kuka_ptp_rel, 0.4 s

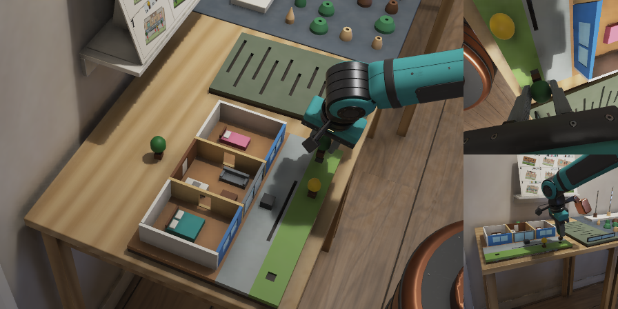R joints 5 -9 123 -20 62 115, 550 -112 838, 7 -31 -95, 93 -33 17, 32. Camera 702 811 1830, 2 -66 -75, -99 -9 5

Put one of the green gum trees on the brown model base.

PTP_REL {A1 0.14, A2 0.08, A3 0.10, A4 -0.03, A5 -0.22, A6 -0.06}
GRIP(22.6)
